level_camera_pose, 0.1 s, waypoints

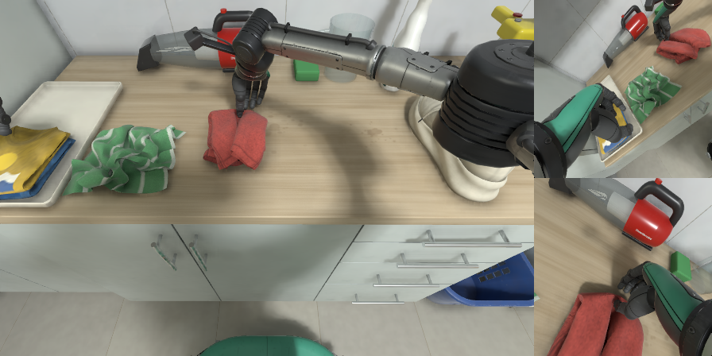R -64 388 507, -17 98 -10, 1 11 99, 22, tips 15 28 124, 21 65 125, 4 65 125, -13 66 121, -28 68 110. L -363 232 240, 0 100 -1, -15 -1 -99, 17, tips 15 -24 124, 15 -69 125, 7 -43 74, -10 -40 66, -21 -39 60. Base. Head 0 46. Camera 1292, 0 80 60, 100 0 0
R484597377483598490501511599022t500500500i500500500m500500500r500500500l500500500 L409558310500600499485499401017t500500500i500500500m500500500r500500500l500500500 B500500500 E500500

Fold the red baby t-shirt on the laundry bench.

R484595377483598490501511599026t500498500i500502500m500502500r500502500l500503500 L410558310500600500484500401017i499500500m500500499r500500499 E502500
